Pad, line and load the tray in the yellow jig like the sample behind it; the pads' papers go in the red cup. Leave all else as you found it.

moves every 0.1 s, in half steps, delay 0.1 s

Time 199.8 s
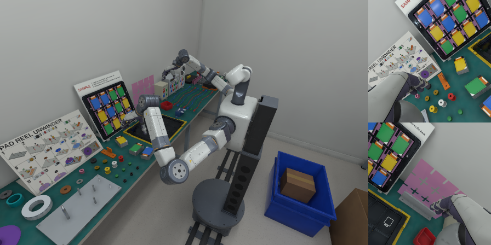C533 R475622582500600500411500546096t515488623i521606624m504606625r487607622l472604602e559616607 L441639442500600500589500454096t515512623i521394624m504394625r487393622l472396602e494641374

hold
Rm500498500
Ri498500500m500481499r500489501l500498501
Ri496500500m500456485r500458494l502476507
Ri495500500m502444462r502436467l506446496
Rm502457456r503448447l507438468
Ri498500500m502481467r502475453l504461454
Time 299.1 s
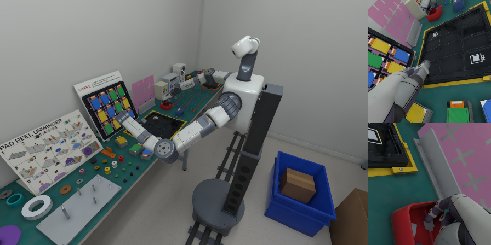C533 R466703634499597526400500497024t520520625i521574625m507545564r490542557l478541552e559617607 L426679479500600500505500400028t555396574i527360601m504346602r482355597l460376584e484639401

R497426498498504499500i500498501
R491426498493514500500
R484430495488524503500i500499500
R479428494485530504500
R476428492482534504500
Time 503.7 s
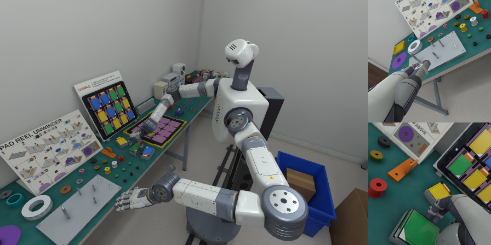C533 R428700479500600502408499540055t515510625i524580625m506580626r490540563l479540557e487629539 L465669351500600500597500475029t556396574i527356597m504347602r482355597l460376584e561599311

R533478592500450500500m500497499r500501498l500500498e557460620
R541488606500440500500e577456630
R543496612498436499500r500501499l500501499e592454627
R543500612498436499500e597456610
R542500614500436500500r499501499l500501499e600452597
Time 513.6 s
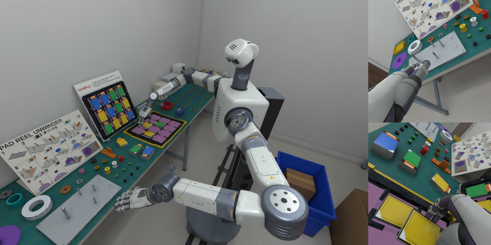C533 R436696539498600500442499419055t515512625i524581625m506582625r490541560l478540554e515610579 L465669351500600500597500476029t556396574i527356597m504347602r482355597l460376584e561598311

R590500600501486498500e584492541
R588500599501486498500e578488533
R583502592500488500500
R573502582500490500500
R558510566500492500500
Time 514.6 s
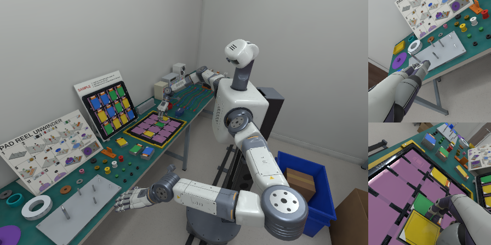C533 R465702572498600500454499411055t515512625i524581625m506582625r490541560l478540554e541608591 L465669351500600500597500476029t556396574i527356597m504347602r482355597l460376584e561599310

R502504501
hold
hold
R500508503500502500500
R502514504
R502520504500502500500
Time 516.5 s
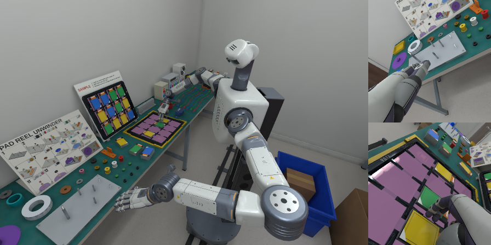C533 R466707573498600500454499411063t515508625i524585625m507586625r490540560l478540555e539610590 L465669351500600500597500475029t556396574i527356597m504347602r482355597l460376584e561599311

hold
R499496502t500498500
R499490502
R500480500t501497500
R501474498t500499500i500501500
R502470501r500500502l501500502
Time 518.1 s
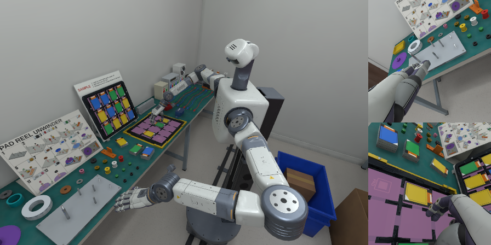C533 R455696545499600502420500440065t515507625i524587625m507587625r490540566l479539559e538605590 L465669351500600500597500476029t556396574i527356597m504347602r482355597l460376584e561599311

R471500428499534502500e464526485
R471500426500536500500e462542481
R466500419500540500500e456556475
R459500402500548500500e436564459
R450500383499556502500e411568438
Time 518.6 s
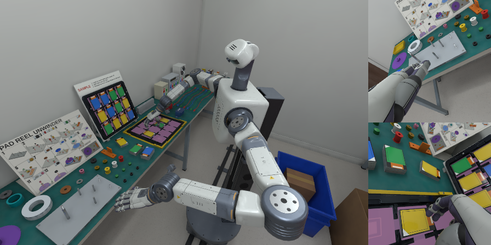C533 R448696527499600502406500465065t515507625i524587625m507587625r490540566l479539559e528612586 L465669351500600500597500475029t556396574i527356597m504347602r482355597l460376584e561599311

R444498368500562503500e391568416
R444500365502564501500e384566395
R447500368500562500500e387560378
R450500373500560500500e396552365
R457500388502552501500e416540369
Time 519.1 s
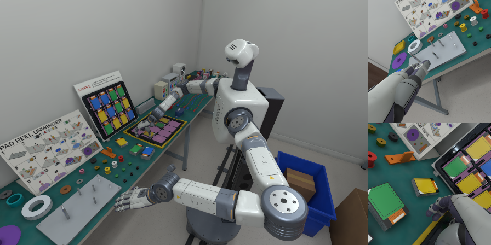C533 R434696493500600501402499519065t515507625i524587625m507587625r490540566l479539559e500630559 L465669351500600500597500475029t556396574i527356597m504347602r482355597l460376584e561599310

R464502405502544501500
R472508431500532500500
R482514454500522500500
R491512478
R498506493
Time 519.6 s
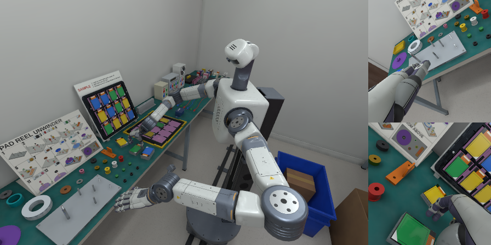C533 R428697478500600502409499542065t515507625i524587625m507587625r490540566l479539559e490635540 L465669351500600500597500475029t556396574i527356597m504347602r482355597l460376584e561599311

hold
R500500500500500500500
Rt500498500i500502500m500502500
R500506500
R500512500
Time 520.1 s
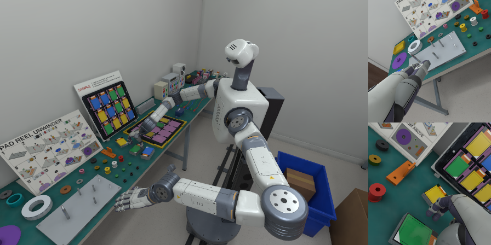C533 R428698477500600502410499543067t515506625i524588625m507588625r490540566l479539559e490636538 L465669351500600500597500475029t556396574i527356597m504347602r482355597l460376584e561599311

R500520500
R500524500
R500526500
R500526500
R500520500
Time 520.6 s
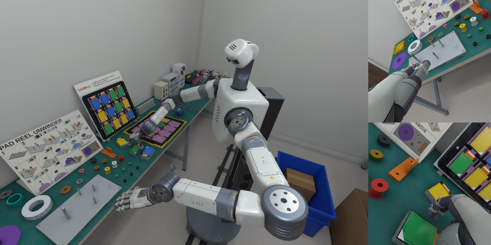C533 R428703477500600502410499543068t515505625i524588625m507589625r490540566l479539559e491638538 L465669351500600500597500476029t556396574i527356597m504347602r482355597l460376584e561599311

hold
R500502500
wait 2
Rt500503500i500495500m500495500
hold
Rt500503500i500495500m500495500
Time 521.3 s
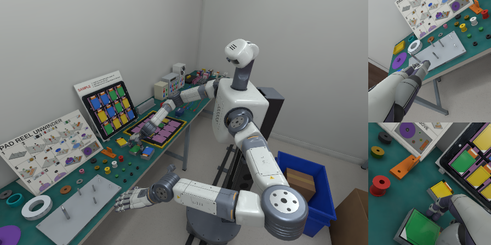C533 R428705477500600502410499543068t515505625i524588625m507588625r490540566l479539559e491639537 L465669351500600500597500476029t556396574i527356597m504347602r482355597l460376584e561599311

Rt500503500i500495500m500495500
Rt500503500i500495500m500495500
Rt500503500i500495500m500495500
Rt500503500i500495500m500495500
Rt500501500i500499500m500499500
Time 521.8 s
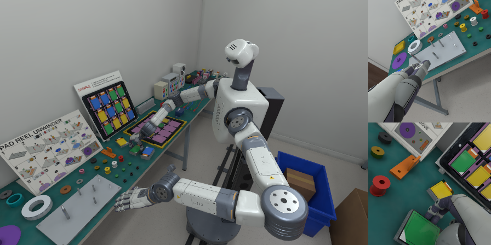C533 R428705477500600502410499543056t515509625i524580625m507580625r490540566l479539559e491639537 L465669351500600500597500475029t556396574i527356597m504347602r482355597l460376584e561599311

Rt500506500i499498500m500499500r500501498l500501498
Rr500500497l501500497
R502496501500498500500m500498500
R505480506500492500500i500497499m500497499r500500497l501500497e498484519
R514462515500482500500r500500497e504472541
R526452529500464500500e518462573
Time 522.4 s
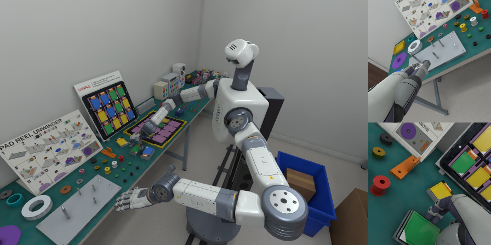C533 R428703478500600502408499540055t515509625i524579625m507579625r490540562l479539556e491638538 L465669351500600500597500476029t556396574i527356597m504347602r482355597l460376584e561599311

R543458540500448500500e534460595
R550474550500436500500t500506499i500497500r500501499l500501499
R555488554500432500500
R552498554498432499500
R555500554498432499500
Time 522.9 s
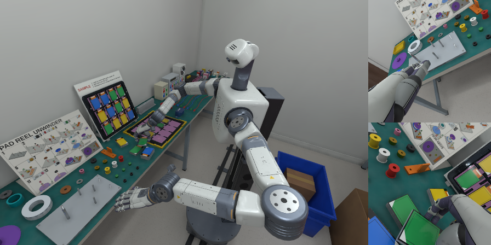C533 R439696488498600502400499496055t515510624i524579625m507579625r490541560l479540554e499629559 L465669351500600500597500475029t556396574i527356597m504347602r482355597l460376584e561599311

R553500552498432499500e564450578
R555500554500430500500e560444567
R553500552500430500500
R553502552500432497500
R548500549498436499500
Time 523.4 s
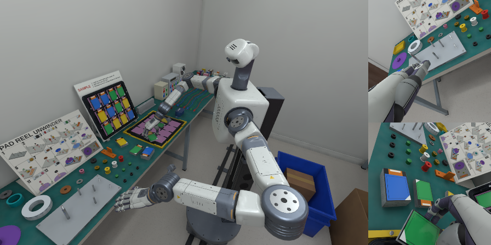C533 R452696501498600501418499442055t515509624i524579625m507579625r490541560l479540554e514618577 L465669351500600500597500476029t556396574i527356597m504347602r482355597l460376584e561598311

R542502544498444499500
R532512537500454500500
R526524529500464500500
R522536521500472500500
R518538516500476500500
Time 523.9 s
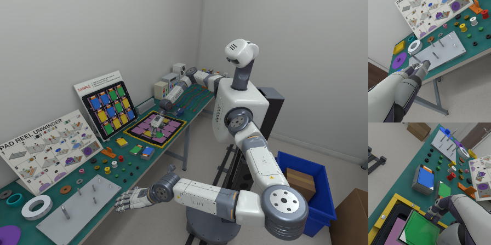C533 R460698510498600500447499415055t515510624i524579625m507579625r490541560l479540554e521609583 L466669351500600500597500476029t556396574i527356597m504347602r482355597l460376584e561598311

R510528510
hold
hold
hold
R501508498
R501516498
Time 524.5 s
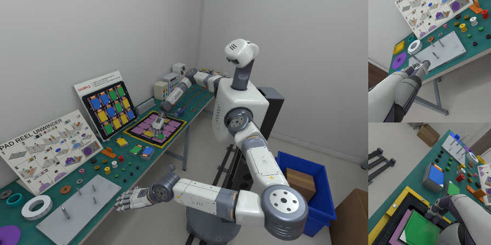C533 R462703511498600500454499411055t515510624i524579625m507579625r490541560l479540554e521612582 L465669351500600500597500475029t556396574i527356597m504347602r482355597l460376584e561598311

R501520498t501506500r499501499l500500499
R500516500
R500510500
hold
hold
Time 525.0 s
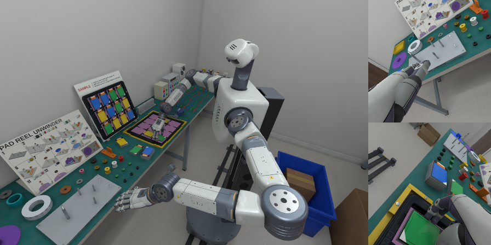C533 R462706511498600500454499411055t515509624i524579625m507579625r490542559l478540553e520613582 L465669351500600500597500475029t556396574i527356597m504347602r482355597l460376584e561599311

hold
R500500503t500503500i500499500m500499500
Rt499500500i500499500m500499500
R502494504t500498500i500502500m500502500e500488503
R502488501t500496500i500504500m500504500e500488503
R500480500t500495500i500508500m500508500r500500502l500500502
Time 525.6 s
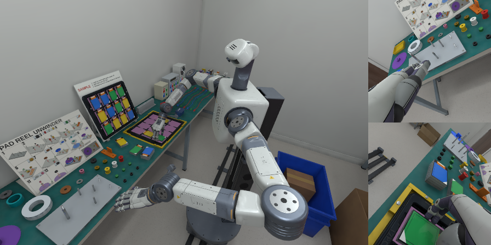C533 R462706512498600500454499411057t515508624i524580625m507580625r490542559l478540553e520613582 L465669351500600500597500476029t556396574i527356597m504347602r482355597l460376584e561599311

R500476500t500498500r500500503l500500503
R500470500m500504500r500500504l500500503
R496468499500502500500t500502500l500500503
R470466493500506500500r500500502
R439466484500510500500r500500502
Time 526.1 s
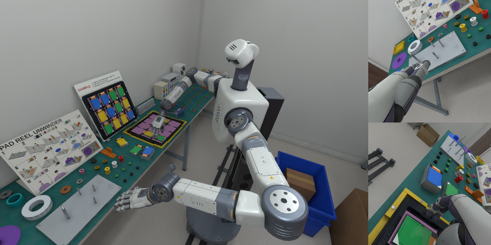C533 R461699511498600500453499412066t515506624i524587625m507587625r490542563l478540557e522609583 L466668351500600500597500475029t556396574i527356597m504347602r482355597l460376584e561599311

R402474477500514500500l501500501
R383490472501516498500e421502448
R370498467500518500500r500499501e414510435
R368500466500520500500l500499501e416508429
R370500467500520500500r500499501
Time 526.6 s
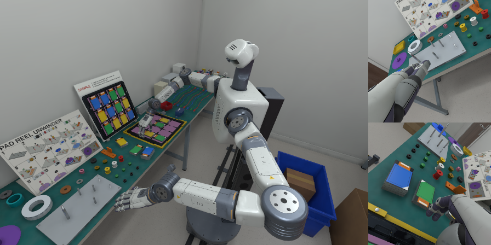C533 R434696505499600500441499419066t515506624i524587625m507587625r490541565l478540559e505611571 L465668351500600500597500475029t556396574i527356597m504347602r482355597l460376584e561598311

R368500469502520501500
R373498470500518503500l501500501
R379500472500518503500
R400506477502516501500e452524414
R420512483502514501500e457522420
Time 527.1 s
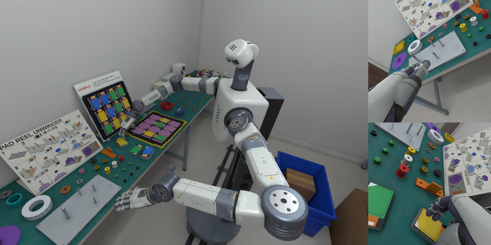C533 R408695498499600500431499428066t515506624i524587625m507587625r490540566l479539560e492616555 L465669351500600500597500476029t556396574i527356597m504347602r482355597l460376584e561599311

R447520488e474522438
R463524492499506502500
R481518496
hold
R497502500502500501500
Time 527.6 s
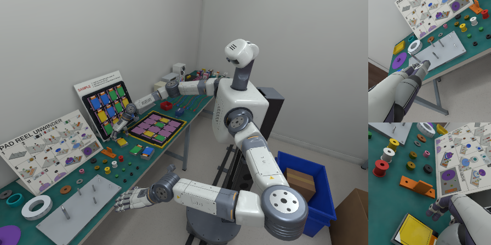C533 R397700496499600500427499432066t515506624i524587625m507587625r490540566l479539560e485622540 L465669351500600500597500475029t556396574i527356597m504347602r482355597l460376584e561599311

hold
hold
hold
R500508500t500498500i500501500m500502500
R502516501
R502524501500498500500
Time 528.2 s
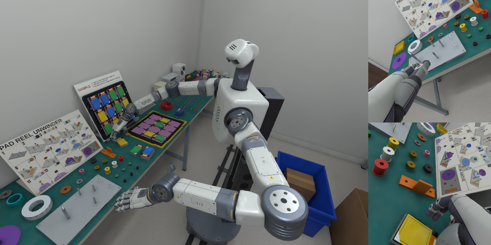C533 R397700496498600501427499432066t515506624i524587625m507587625r490540566l479539560e485622540 L465669351500600500597500475029t556396574i527356597m504347602r482355597l460376584e561599311

R500524500
R500526497
R500524500
R500516500
R499506502
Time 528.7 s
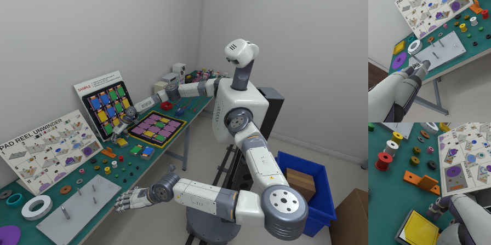C533 R397706496498600501427499431069t515505624i524588625m507589625r490540566l479539560e485626537 L465669351500600500597500476029t556396574i527356597m504347602r482355597l460376584e561599311

hold
hold
Rt500506500i500494500m500495500
hold
Ri500494500m500495500
Rt500505500i500495500m500495500
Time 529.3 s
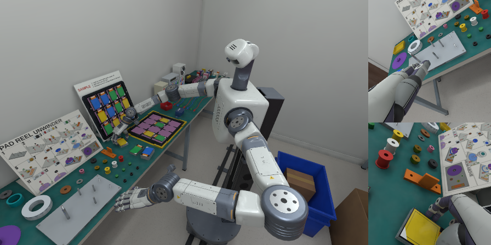C533 R397707496498600501427499431061t515508624i524584625m507585625r490540566l479539560e485627536 L465669351500600500597500476029t556396574i527356597m504347602r482355597l460376584e561599311

Rt500504500i500495500m500495500
Rt500499500i499500500m500495500
Rt500501500i499500500m499500500
Rt500506500i499498500m500499500r500500499l500500499
R504488501t500508500i500497500r500500497l500500497
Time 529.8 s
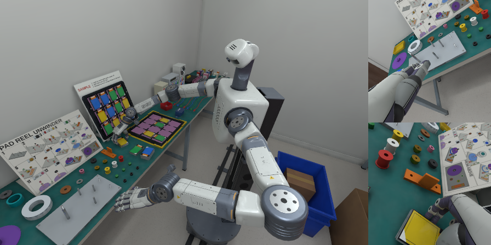C533 R397707496498600501427499431056t515510624i523581625m506581625r490540566l479539560e485627536 L465669351500600500597500475029t556396574i527356597m504347602r482355597l460376584e561599311

R512466504m500498500
R529448514500496500500i500496500m500497499r500500497
R557442528500492500500r500500497l501500498e526440589
R588454539500488500500l501501498
R613474550500486500500r500501498l500501498
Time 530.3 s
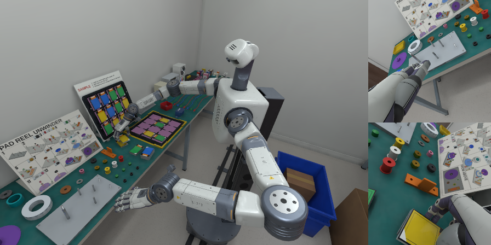C533 R402699498498600501429499430054t515511624i524581625m507581625r490540562l479539557e488620547 L465669351500600500597500475029t556396574i527356597m504347602r482355597l460376584e561599311

R625492554498484499500
R628500556498482499500e586480599
R630500557498482499500t501506500r500501498l500500499e590482590
R630500557500482497500e590478580
R631500556500482497500
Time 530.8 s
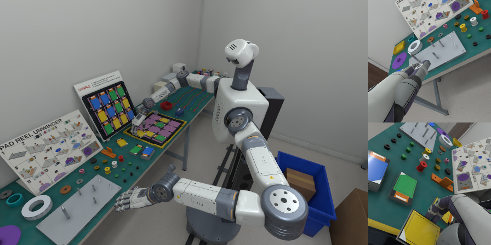C533 R433695512497600500439499420055t515511625i524581625m507581625r490542559l478540554e510611575 L465668351500600500597500476029t556396574i527356597m504347602r482355597l460376584e561598311

R629500554501482498500
R623502552500484500500
R613502550500484500500
R590508540498488499500
R566520529500490497500
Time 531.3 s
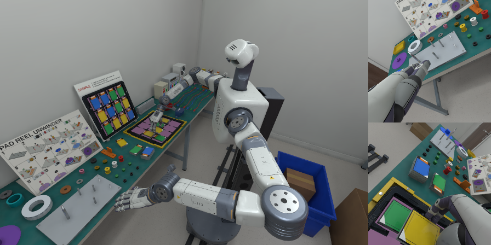C533 R462696524497600500451499413055t515511625i524581625m507581625r490542559l478540554e533608588 L466668351500600500597500475029t556396574i527356597m504347602r482355597l460376584e561599311

R543532520
R528538513501496498500
R517532508
R509520504
hold
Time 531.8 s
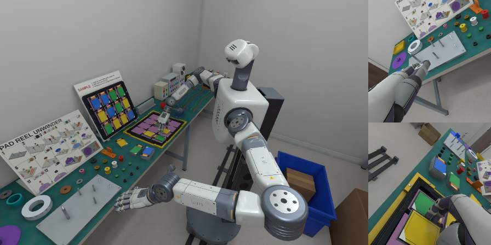C533 R471702528498600500454499411055t515511625i524581625m507581625r490542559l478540554e536610589 L465669351500600500597500476029t556396574i527356597m504347602r482355597l460376584e561599311

R500500500
hold
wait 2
R499508502
R499516502
R499520502
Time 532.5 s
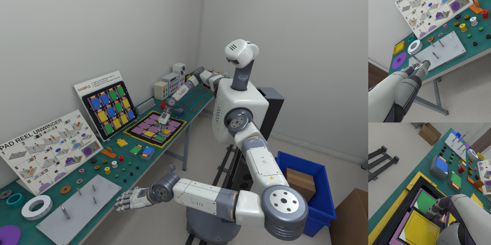C533 R471703528498600500454499411055t515511625i524581625m507581625r490542559l478540554e536610589 L465669351500600500597500475029t556396574i527356597m504347602r482355597l460376584e561599311

R499518502e488500496
Re494498498
R500504500
hold
hold
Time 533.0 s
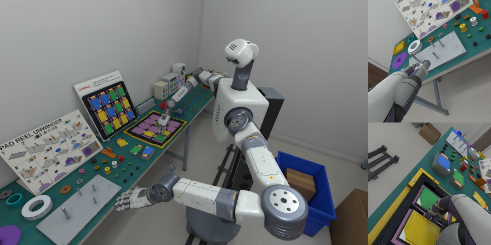C533 R471707528498600500454499411055t515511625i524581625m507581625r490542559l478540554e534611588 L465669351500600500597500475029t556396574i527356597m504347602r482355597l460376584e561598311

hold
Rt500503500i500498500m500499500
Rt500501500i500500501m500500501
R502500501t500498500i500502500m500502500
Rt500496500i500504500m500504500
Rt500494500i500507499m500506499r500500502l500500501
Rt500496500i500505500m500505500r500500503l501499503
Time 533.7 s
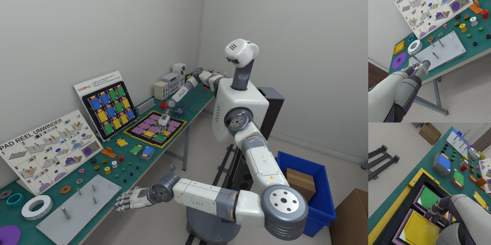C533 R471707528498600500454499411058t515509625i524583626m507583625r490542559l478540554e535611588 L465669351500600500597500475029t556396574i527356597m504347602r482355597l460376584e561598311

Rr500500504l501498503
Rl501499503
R500496500r500500502l500500502
R500492500r500500502l500500502
R500486500l500500502
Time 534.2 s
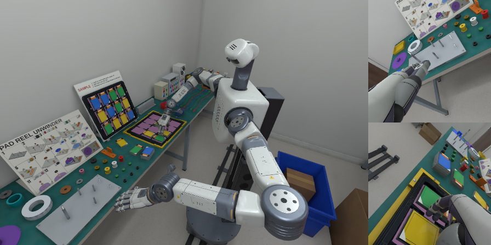C533 R471706528498600500454499411067t515505625i524588626m507587625r490542563l479539558e535611588 L465669351500600500597500476029t556396574i527356597m504347602r482355597l460376584e561598311

R500480500t500501500
R500472500r500499501
R499468502
R483466492500502500500r500499501
R454464481500506500500r500499501
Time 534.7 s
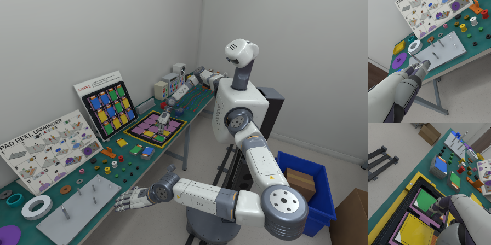C533 R471701528498600500454499411067t515506625i524588626m507588625r490541565l479539559e537609589 L465669351500600500597500475029t556396574i527356597m504347602r482355597l460376584e561598311

R419470464500510500500
R392482454500514500500e412508464
R379496444500516500500e394508451
R370498443500518500500e392508441
R372500441500518500500e396514432
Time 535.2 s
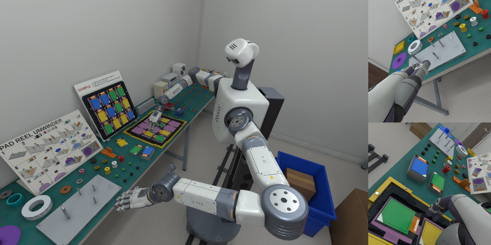C533 R449696519498600500445500416067t515506625i524588626m507588625r490540566l479539559e517610580 L465669351500600500597500476029t556396574i527356597m504347602r482355597l460376584e561599311

R372498444499516502500e401512426
R372500444500516503500e408516419
R369500444500516503500e414520411
R376500445500516500500e424522405
R384500448500516500500
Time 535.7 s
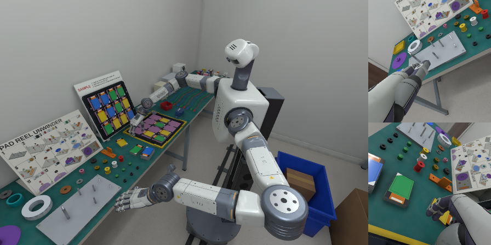C533 R421696507498600500436499423067t515506625i524588626m507588625r490540566l479539559e499613565 L465668351500600500597500475029t556396574i527356597m504347602r482355597l460376584e561598311

R401506456502514501500
R422514467500510503500
R448526479500508503500
R467534488
R480532493
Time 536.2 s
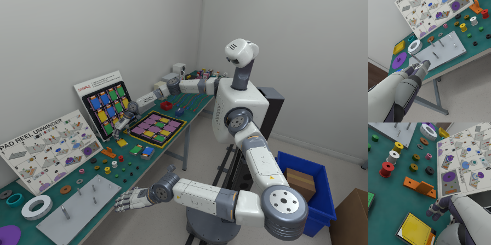C533 R399698497498600500428499431067t515506625i524588626m507588625r490540566l479539559e486622542 L465669351500600500597500475029t556396574i527356597m504347602r482355597l460376584e561598311

R490520497
hold
hold
hold
R500510500500502500500t500499500i500501500m500501500
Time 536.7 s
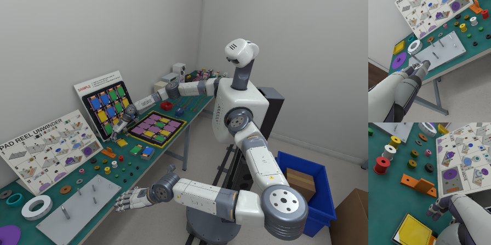C533 R397702496498600500428499431067t515506625i524588626m507588625r490540566l479539559e485624539 L465669351500600500597500475029t556396574i527356597m504347602r482355597l460376584e561598311

R501518498
R501526498
R500524500
R500524500
R500522500
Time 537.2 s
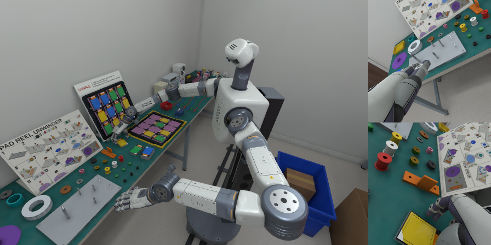C533 R397706496498600500427499432068t515505625i524588626m507588625r490540566l479539559e486626537 L465669351500600500597500476029t556396574i527356597m504347602r482355597l460376584e561598310

R501516498
hold
hold
Rt500504500i500497500m500495500
hold
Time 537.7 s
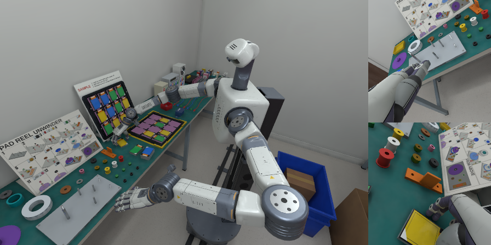C533 R397708496498600501427499432068t515505625i524588626m507588625r490540566l479539559e486628535 L466669351500600500597500476029t556396574i527356597m504347602r482355597l460376584e561598310

Ri500497500m500495500
R500504500500500500500t500504500i500496500m500495500
Rm500495500
Rt500504500m500495500
Rt500499500i500496500m500495500
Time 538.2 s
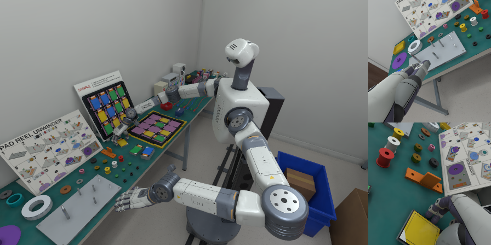C533 R397708496498600501427499432061t515506624i524585626m507580625r490540566l479539559e486628535 L466669351500600500597500476029t556396574i527356597m504347602r482355597l460376584e561598310

Rm500495500
Ri500496500m500495500
Ri500496500m500501500
Ri500496500m500501500
Ri500496500
Ri500495500
hold
Ri500495500
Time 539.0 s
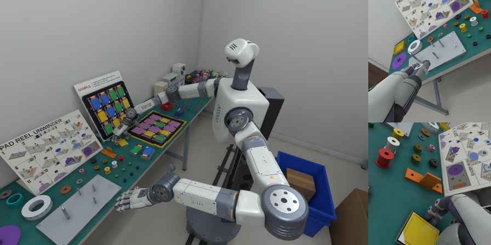C533 R397708495498600500427499432058t514505624i524580626m507578626r490540566l479539559e486628535 L466669351500600500597500475029t556396574i527356597m504347602r482355597l460376584e561598310

Ri500494500
hold
Ri500494500
Ri500493499
Ri500493499
Rt501501500i499497499m500499500
Rt501506500i499497499m500497499r500500499l500500499
Rt501511500i499495499m500495499r500500497l501500497
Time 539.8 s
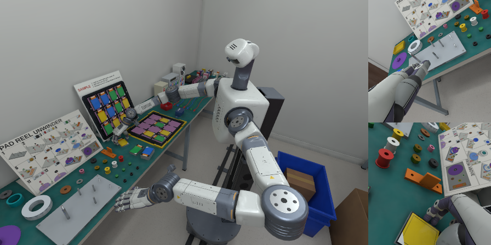C533 R397708495498600500427499432057t514505624i524575626m507577626r490540566l479539559e486628535 L466669351500600500597500476029t556396574i527356597m504347602r482355597l460376584e561598310

hold
Ri500494499r500500497
Ri499493499r500500497l501500497
hold
Rr500500497
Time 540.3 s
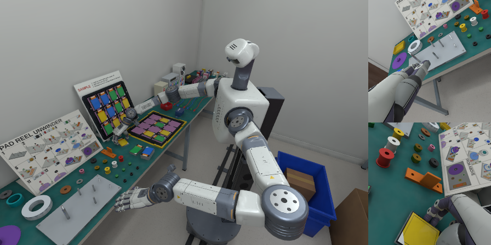C533 R397708495498600501427499432054t514506624i524575625m507575625r490540561l480539555e486628535 L466669351500600500597500475029t556396574i527356597m504347602r482355597l460376584e561598311

Rr500500497l500500498
hold
R499500502
R499498502r499501498l500501499
R502482504
R510460507e498462539
